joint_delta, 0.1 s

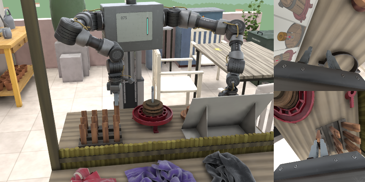R joints 95 22 -121 122 -62 -10 -69, 407 -169 176, 0 0 -100, 97 -25 0, 8. L joints 79 56 -122 87 -48 -4 -142, 455 479 50, 0 0 -100, -99 -12 0, 48. Torso joints 868. Base. Camera 1662 -349 802, -89 21 -41, 23 97 -2

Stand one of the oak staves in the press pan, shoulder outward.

R520475522505485527633492 L500500500501500500500500 B500500500
